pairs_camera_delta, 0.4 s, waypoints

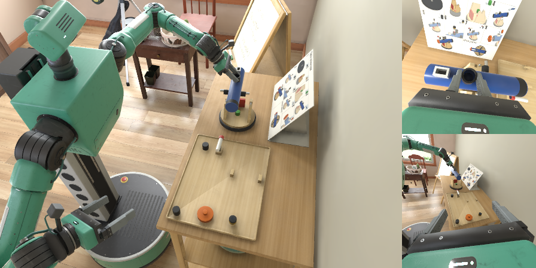R -222 192 764, 64 -36 68, 76 14 -63, 110. L 166 -268 1371, 69 58 43, -21 74 -64, 35. Base. Camera 1100, -4 -66 -75

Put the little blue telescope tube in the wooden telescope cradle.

R: position x=+1 y=+1 z=+0 | L: position x=+1 y=+14 z=+24 rotation rx=-0.1 ry=-0.3 rz=-0.3 grip=-10 | base forward=+0 left=+0 turn_left=+0.0
